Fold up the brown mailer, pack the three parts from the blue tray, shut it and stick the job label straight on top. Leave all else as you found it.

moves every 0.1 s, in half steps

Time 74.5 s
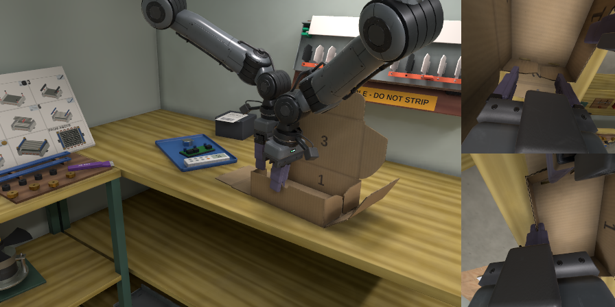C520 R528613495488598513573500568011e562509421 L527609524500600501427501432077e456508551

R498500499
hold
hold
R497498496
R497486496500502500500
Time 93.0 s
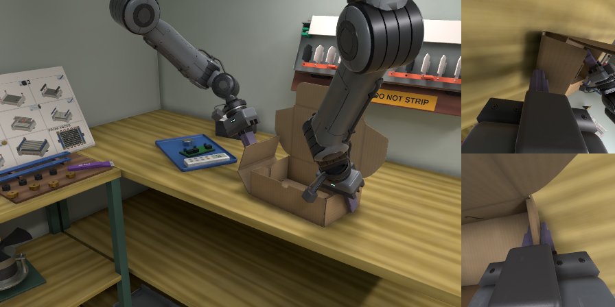C520 R572622488539584538569501427013e550512405 L518607533539583460557444440006e442508522

L533488463500500500540
L531504467502500501537
L534516471508498502500
L530518478518494505500
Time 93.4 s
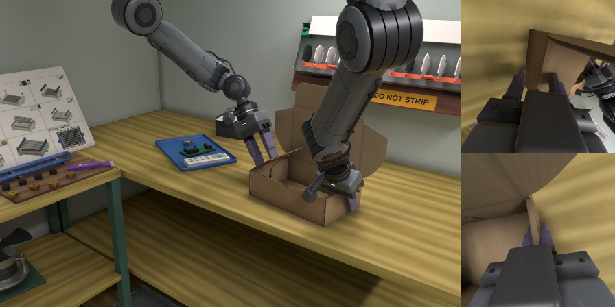C520 R572622488539584538569501427013e550512405 L525608526538585464559448438050e444509516

L528512486527492505500
L523506492528492506500
L516502495524494506500
L507500499514496503500
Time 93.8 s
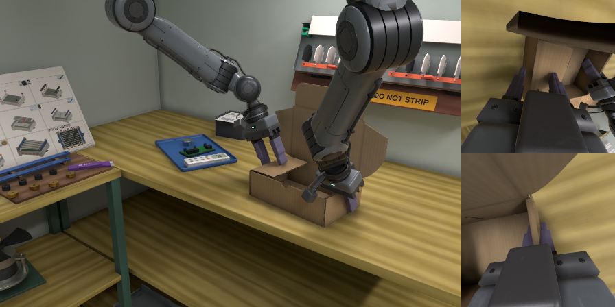C520 R572622488539584538568501427013e549512405 L530609523536592482563462433050e442507508

hold
hold
L504504505512498499500
L509506505521494500500
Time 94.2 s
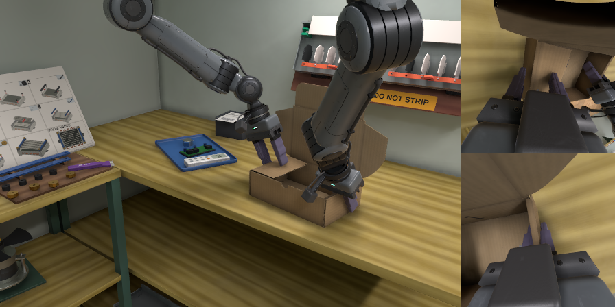C520 R572622488539584538568501427013e549512405 L531609524536592488564466432050e441507507

L511510506530492500500
L511512508534494500497
L510514510536494501500
L509518512538494500500
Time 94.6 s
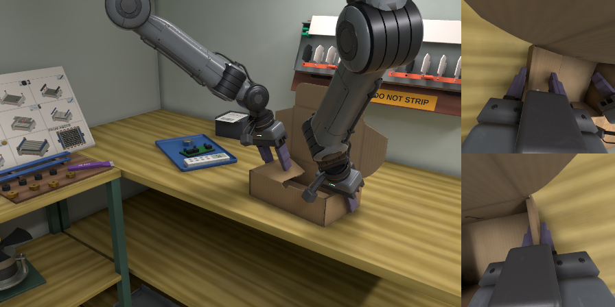C520 R572622488539584538568501427013e550512405 L533611525536593509567481429048e442506505

L509522514539496498495
L507524517538496498493
L509526516531496494500
L509526512524498490500
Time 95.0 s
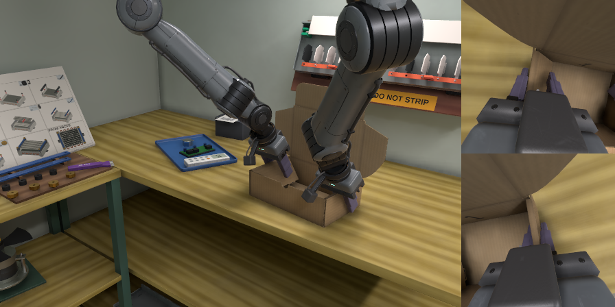C520 R572622488539584537568501427013e549512405 L535617528539584536569499428041e449508503

L507526508516500491500
L503526506507500495500
L501518503
L499508502
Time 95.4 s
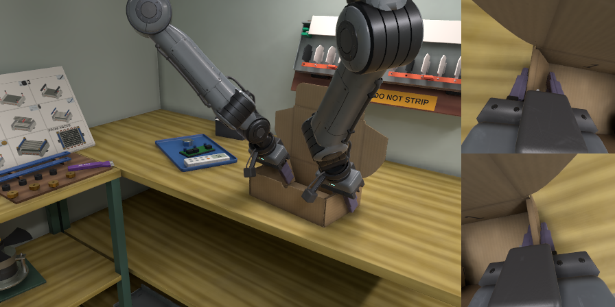C520 R572622488539584537568501427013e549512405 L536621529542581541569500428040e454510503

L499504502
hold
hold
L497502501501500498490
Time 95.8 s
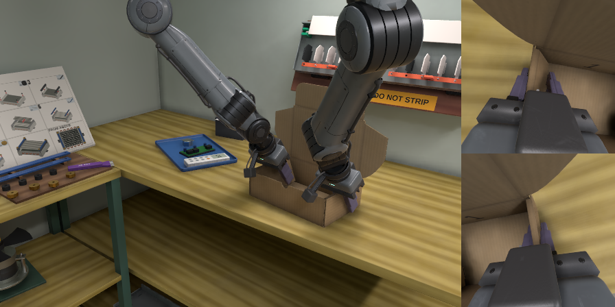C520 R572622488539584537568501427013e549512405 L536621529542581540569500428040e454510503

L497500501501500498490
L496500503502500501490
hold
hold
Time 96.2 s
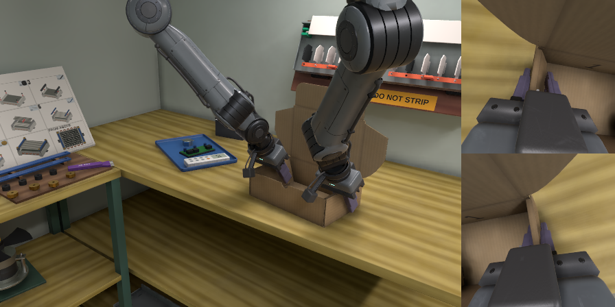C520 R572622488539584537568501427013e550512405 L535621529543581541569500427032e454510503

L502502496500500500490
L501500498500498500490
L501500498500498500490
hold
hold
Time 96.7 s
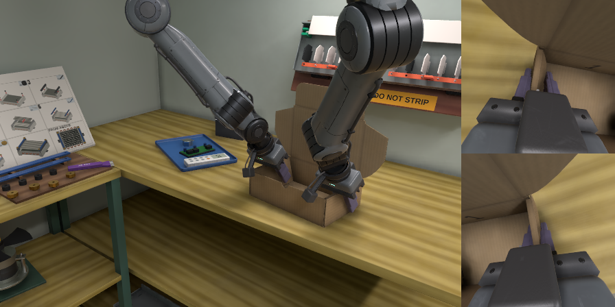C520 R572622488539584538568501427013e550512405 L535621530543581540569499428028e453510503

L502502496503500504490
L499500502503500504490
L494500506504500502490
L492500507504500502490
